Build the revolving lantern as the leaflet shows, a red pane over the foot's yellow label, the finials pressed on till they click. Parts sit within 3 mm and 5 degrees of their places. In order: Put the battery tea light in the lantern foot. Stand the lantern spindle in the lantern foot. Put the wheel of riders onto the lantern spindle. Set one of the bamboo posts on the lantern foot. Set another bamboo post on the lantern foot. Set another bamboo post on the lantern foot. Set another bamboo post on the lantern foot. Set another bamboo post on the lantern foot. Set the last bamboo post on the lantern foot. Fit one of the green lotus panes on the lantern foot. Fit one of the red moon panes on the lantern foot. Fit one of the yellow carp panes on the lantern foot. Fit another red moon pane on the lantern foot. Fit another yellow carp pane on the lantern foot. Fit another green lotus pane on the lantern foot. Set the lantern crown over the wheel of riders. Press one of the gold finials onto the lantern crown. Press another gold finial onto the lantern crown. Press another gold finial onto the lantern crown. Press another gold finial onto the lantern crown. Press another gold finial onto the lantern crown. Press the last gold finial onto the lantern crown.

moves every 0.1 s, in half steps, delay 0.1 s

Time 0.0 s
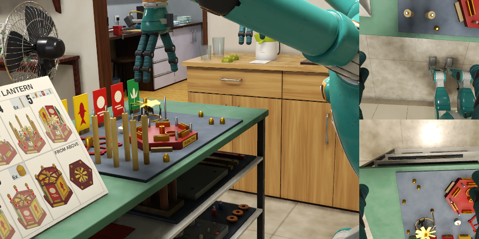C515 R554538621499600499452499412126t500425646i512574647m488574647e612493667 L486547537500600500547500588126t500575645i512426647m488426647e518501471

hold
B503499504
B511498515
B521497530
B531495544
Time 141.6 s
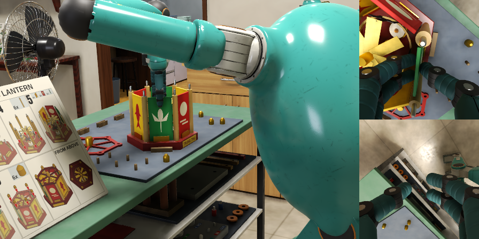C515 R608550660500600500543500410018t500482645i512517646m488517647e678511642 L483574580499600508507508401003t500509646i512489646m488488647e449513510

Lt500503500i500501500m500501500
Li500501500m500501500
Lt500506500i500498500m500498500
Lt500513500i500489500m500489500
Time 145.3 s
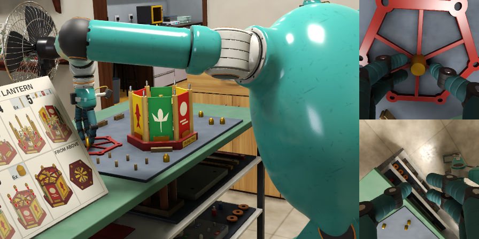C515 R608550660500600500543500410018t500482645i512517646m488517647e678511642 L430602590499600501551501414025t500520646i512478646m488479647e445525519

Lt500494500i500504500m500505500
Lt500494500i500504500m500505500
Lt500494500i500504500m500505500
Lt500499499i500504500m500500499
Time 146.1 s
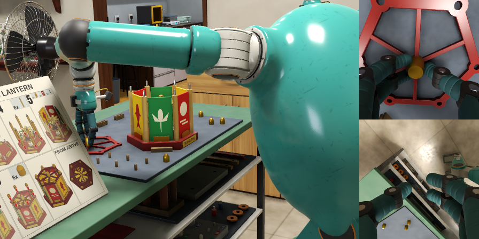C515 R608550660500600500543500410018t500482645i512517646m488517647e678511642 L430603590499600501551502414013t500514646i512483646m488484647e445526519

L500492500
L500482500
L500460500i500507498m500508497
L500438500
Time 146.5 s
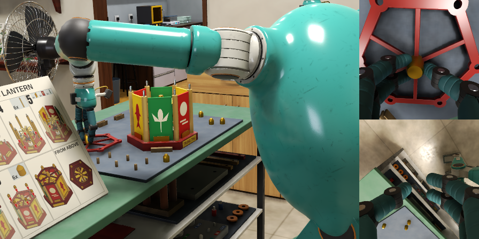C515 R608550660500600500543500410018t500482645i512517646m488517647e678511642 L430600590499600501551501414012t500513645i512483646m488484647e445525519

L502418501t500490496e506468493
L504402501e507462496
L508396500498500501500m500509497
L512398501
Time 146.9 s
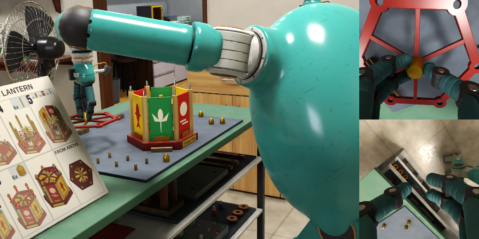C515 R608550660500600500543500410018t500482645i512517646m488517647e678511642 L430581590499600502551502414012t500513645i512483646m488484647e446519517

L522400502t500489495i500508497
L532402503t500487494i500509496m500510496
L548412505
L566426508i500509497
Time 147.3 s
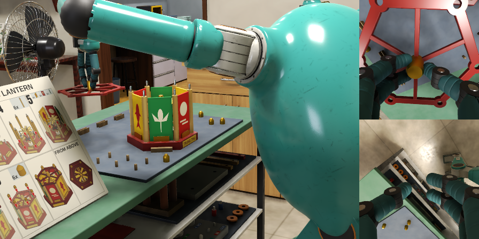C515 R608550660500600500543500410018t500482645i512517646m488517647e678511642 L436559591499600501551502414012t500513645i512483646m488484647e448513517

L584446513t500488495e508474515
L593462516
L598480520
L600494522
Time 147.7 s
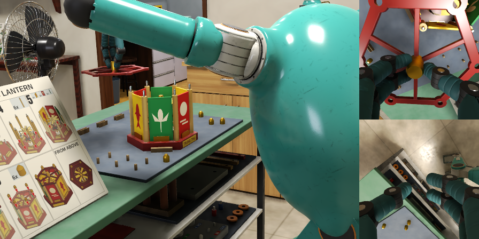C515 R608550660500600500543500410018t500482645i512517646m488517647e678511643 L455548594499600501551502414012t500512645i512483646m488484646e449508521

L599512518
L595524510e504492528
L576534505e504494522
L557536504
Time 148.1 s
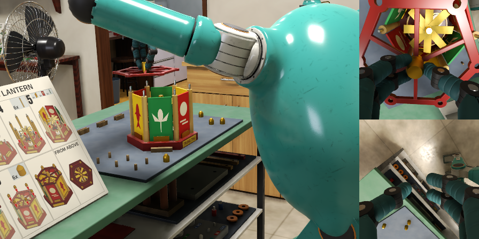C515 R608550660500600500543500410018t500482645i512517646m488517647e678511643 L476552598498600501551502414012t500512645i512483646m488484646e450506528

L534530504
L518520501
L508510500
hold
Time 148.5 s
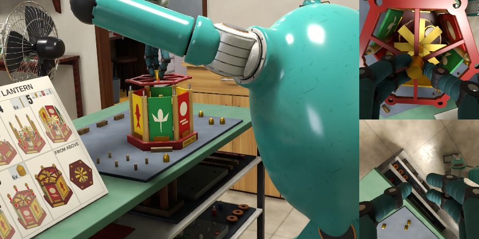C515 R608550660500600500543500410018t500482645i512517646m488517647e678511643 L483557598499600501551501414012t500512645i512483646m488484646e451506532

hold
L501506498504504501500
L502512494506506502500
L502514494
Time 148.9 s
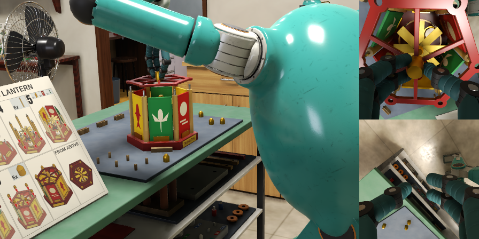C515 R608550660500600500543500410018t500482645i512517646m488517647e678511643 L483559598498600502550503413012t500512645i512483646m488484646e450507531

L501516498
L500518500
L500520500
L500518500
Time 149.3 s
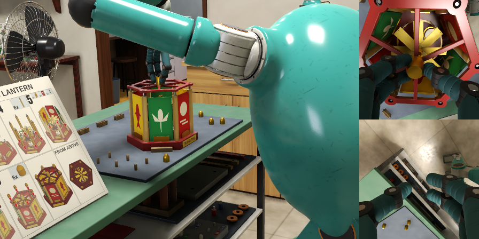C515 R608550660500600500543500410018t500482645i512517646m488517647e678511643 L483562598498600503549504413012t500512645i512483646m488484646e450508530

L500516500
L500510500
hold
hold
Lt500494498i500505499m500505499
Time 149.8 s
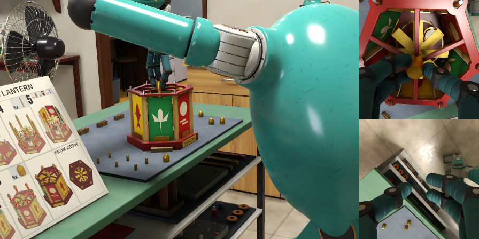C515 R608550660500600500543500410018t500482645i512517646m488517647e678511643 L483565598498600503549504413012t500512645i512483646m488484646e449509530

L500498500t500501500i500501500m500501500
L500492500t500502500i500499500m500499500
L500484500t500503500i500497500m500497500
L500476500499502502500t500503500i500496500m500496500
L500470500t500509500i500492500m500492500
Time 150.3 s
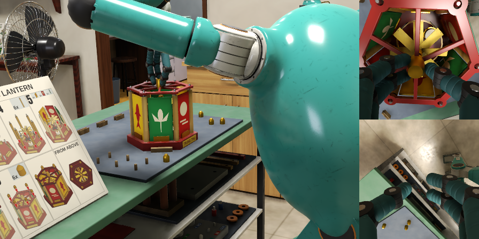C515 R608550660500600500543500410018t500482645i512517646m488517647e678511643 L483562598498600503549504413017t500516646i512481646m488482647e449509530

L500472500500500500500m500494500
L500478500i500497500m500497500
L500488500i500501500
hold
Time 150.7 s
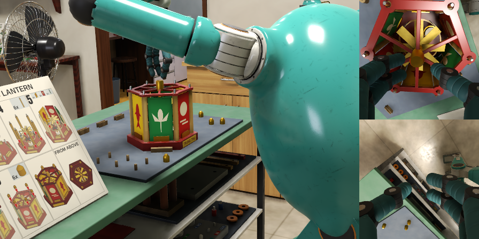C515 R608550660500600500543500410018t500482645i512517646m488517647e678511643 L483557598498600503549504413031t500524646i512475646m488476647e450507530

L500498500
hold
L500500500t500501500
Lt500508502i500493502m500493502
Lt500523505i500476505m500477504
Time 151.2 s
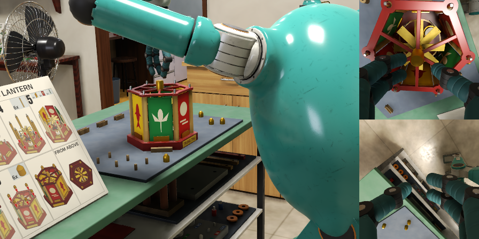C515 R608550660500600500543500410018t500482645i512517646m488517647e678511643 L483556598498600503549504413031t500524646i512477646m488477647e450507530

Lt500538503i500462503m500465503
Lt500542498i500461499m500457498
Li500470495
Lt500517495i500483496
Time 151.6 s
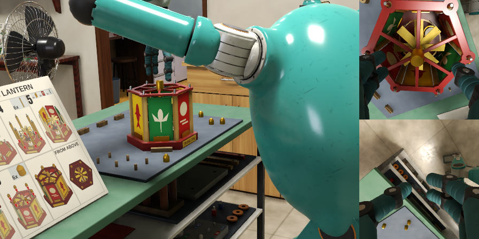C515 R608550660500600500543500410018t500482645i512517646m488517647e678511643 L483557598498600503549504413098t500559650i512443651m488444651e450507530

hold
hold
L516502511500502500500t500496500i500504500m500503499
L533504522500504500500t500487500i500512500m500511499e509490536
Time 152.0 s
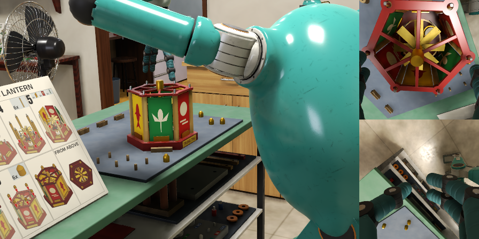C515 R608550660500600500543500410018t500482645i512517646m488517647e678511643 L483557598498600503549504413126t500575645i512426647m488427647e450507530

L555504534500506500500e515486556
L571508543500508500500t500489499i500510499m500510499e519492572
L580520548500510500500t500493500i500510500m500511500e526498584
L579530550501510498500t500494500i500511500m500512500e532502586
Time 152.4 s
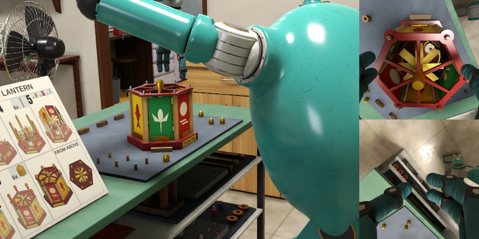C515 R608550660500600500543500410018t500482645i512517646m488517647e678511642 L495558605498600503545504411106t500562646i512439647m488439647e453505542

L573542552501510498500t500495500i500512500m500513500
L562556553501510498500t500494500i500511500m500512498
L554566553500510500500t500493500i500511495m500512493
L549570555500510500500t500492500i500512490m500513487
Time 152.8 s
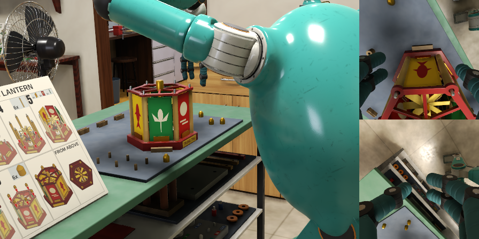C515 R608550660500600500543500410018t500482645i512517646m488517647e678511643 L510567616498600503537503407085t500555646i512452647m488453646e460508561

L547570555501510498500t500491499i500513484m500512486
L547572555502510499500t500491495i500511488m500510490e537538559
L545572552502510499500t500491492i500503494m500503496e542534556
L544570550501510498500t500491489i500503498m500502499e542542551
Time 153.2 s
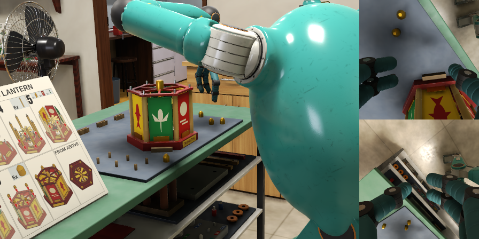C515 R608550660500600500543500410018t500482645i512517646m488517647e678511643 L521583629499600502530503405059t500545644i512468633m488469632e468516576

L539562544500508500500t500488488m500501500
L533552538502506501500t500492496i500503499m500502500
L521536527502506499500t500499504i500505499m500504499
L513522514t500504503i500501500m500501500
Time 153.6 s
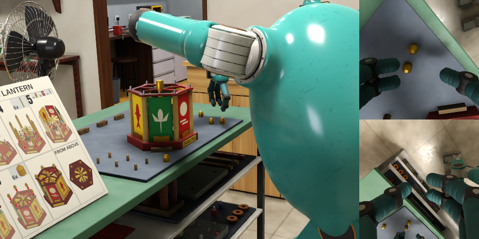C515 R608550660500600500543500410018t500482645i512517646m488517647e678511643 L529596639499600502524502403043t500532632i512471631m488471631e477525586

L507510506t500500496
Lt500497493
Lt500496495m500499500
Lt500499499i500502499m500502499
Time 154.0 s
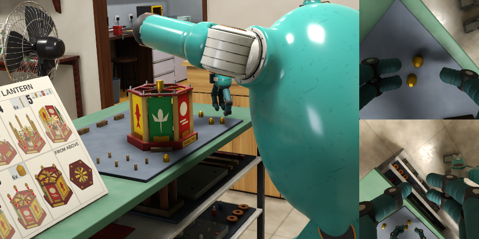C515 R608550660500600500543500410018t500482645i512517646m488517647e678511643 L531600641500600503523503403042t500531630i512472631m488472631e479527588

L498500501t500494500i500504500m500504500
L498506501i500505500m500505500
L497514503499502502500i500505500m500505500
L497526503t500497499i500505500m500505500
L498536501t500497499i500505500m500505500
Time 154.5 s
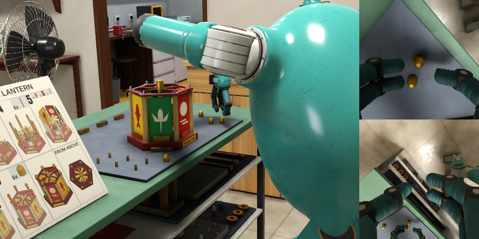C515 R608550660500600500543500410018t500482645i512517646m488517647e678511642 L531601641499600503522503403032t500526630i512477630m488477630e479528588

L500534500i500505500m500505500
L500528500t500497500i500505500m500505500
L500516500t500496500i500505500m500505500
Lt500496500i500505500m500505500
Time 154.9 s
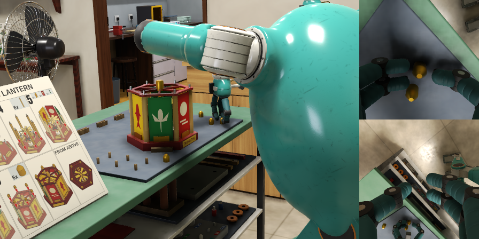C515 R608550660500600500543500410018t500482645i512517646m488517647e678511643 L530608641499600503522503403023t500523629i512482630m488482630e480532589

Lt500496500i500505500m500505500
Lt500496500i500505500m500505500
Lt500496500i500505500m500505500
Lt500496500i500505500m500505500
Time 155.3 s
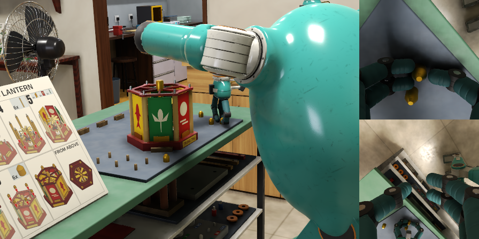C515 R608550660500600500543500410018t500482645i512517646m488517647e678511642 L530609641499600503522503403013t500518629i512488630m488488630e480532589

Lt500501500i500499500m500505500
L500496500t500501500i500499500m500505500
L500494500t500498499i500502499m500500499
L500488500t500495498i500504499m500500499
